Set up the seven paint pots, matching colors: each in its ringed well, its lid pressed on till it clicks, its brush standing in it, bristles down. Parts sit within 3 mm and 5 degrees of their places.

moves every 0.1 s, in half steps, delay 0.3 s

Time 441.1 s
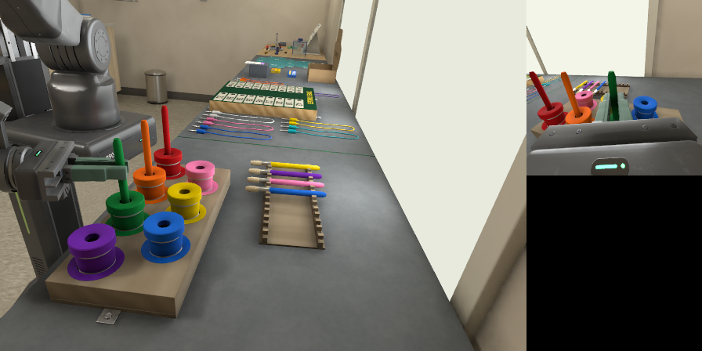C527 R453560368597507525525501403013e400462362

R499498502500500500500
hold
hold
hold
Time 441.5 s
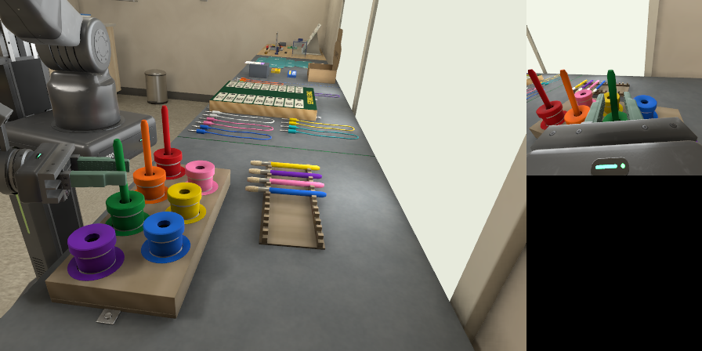C527 R453561368597507525525500403035e400462362

R489496499
R476490494
R466468491
R465446493
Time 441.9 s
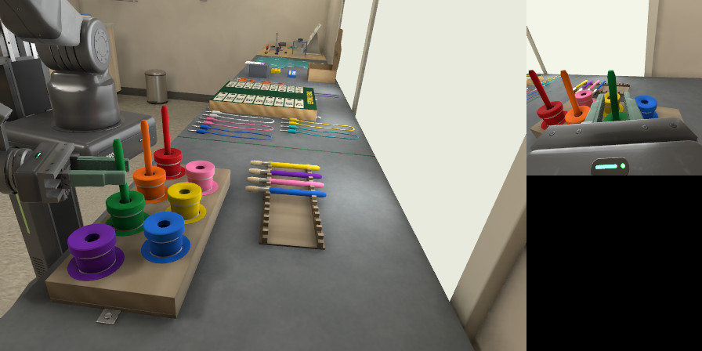C527 R452560368597507525525500403035e399462363

R475422501
R490408506
R516414522500500504500
R543430538499500511500
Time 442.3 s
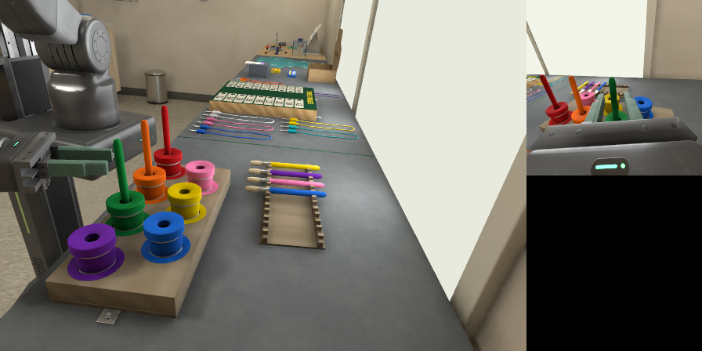C527 R445552366597507525525500403035e394452370

R566452550499502520500
R577470556500502527500
R579486557500502530500
R577496556500502531500
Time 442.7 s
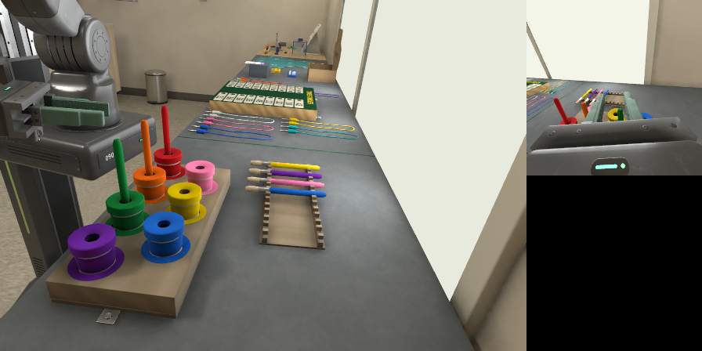C527 R451535372596513525525501403035e400436390

R575500555499502533500
R573500554498502535500
R572500556499504533500
R573500554499504533500
